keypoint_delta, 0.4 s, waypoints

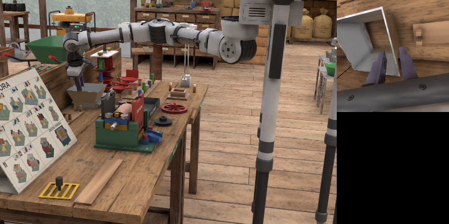R -373 483 1873, 5 92 39, -14 39 -91, 24. Base. Camera 1399, 1 30 95, 100 -2 0

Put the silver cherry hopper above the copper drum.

R504552522501501500501501500 B500500500
